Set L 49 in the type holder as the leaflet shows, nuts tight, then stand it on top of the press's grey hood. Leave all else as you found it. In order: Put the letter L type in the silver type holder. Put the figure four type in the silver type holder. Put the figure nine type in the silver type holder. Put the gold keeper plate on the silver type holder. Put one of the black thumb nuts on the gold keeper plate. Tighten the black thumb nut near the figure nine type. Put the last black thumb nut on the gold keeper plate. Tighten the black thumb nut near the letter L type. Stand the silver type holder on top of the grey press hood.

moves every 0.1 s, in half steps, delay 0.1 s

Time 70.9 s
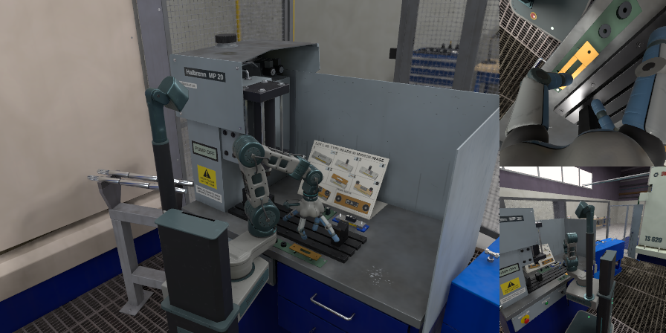C525 R549739595500600501566499575055t500463657i624500638m500537657r376500638e488637579

R470522473e478494553
R482526481e499494537
R491528489e514496521
R498522496e515498511
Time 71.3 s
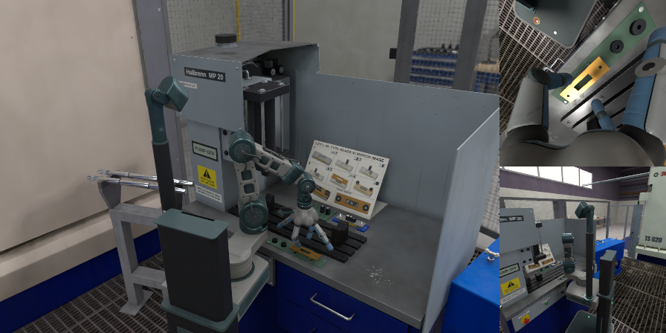C525 R544745591500600500566500575055t500463657i624500638m500537657r376500638e487636587

R500512500e510498507
hold
R500502500
hold
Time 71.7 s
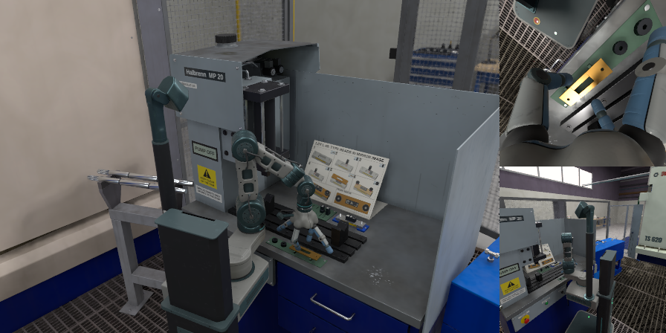C525 R544746591500600500566500575055t500463657i624500638m500537657r376500638e488636588

hold
R509508502
R514518505
R512528505500498500500e534502510
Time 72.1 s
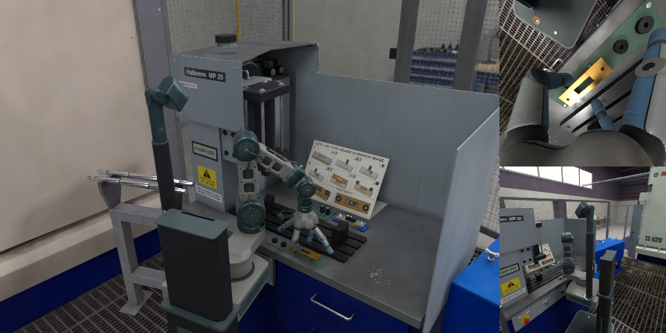C525 R546748591499600500566501575055t500463657i624500638m500537657r376500638e492636588

R504536501e532504513
R499534501e529506510
R500530500e523506507
R500520500
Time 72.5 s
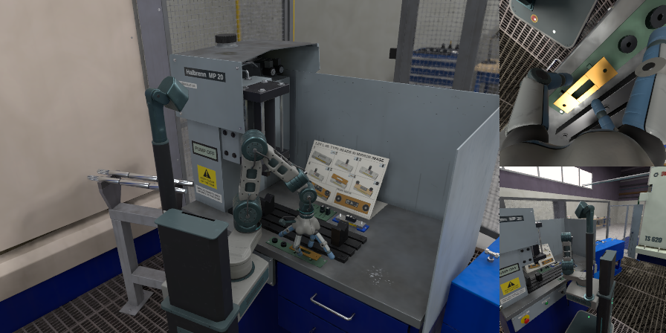C525 R546756592499600500565501576055t500463657i624500638m500537657r376500638e498637590

R499510499
R500504500
R500502500
hold
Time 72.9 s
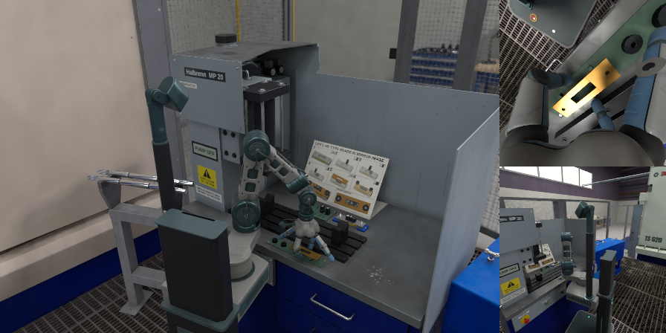C525 R546757592500600500565500576055t500463657i624500638m500537657r376500638e499637590

Rt500499501
Rt500505501m500495501
Rt500511500m500489500
Rt500513500m500488500
Rt500512500m500487500
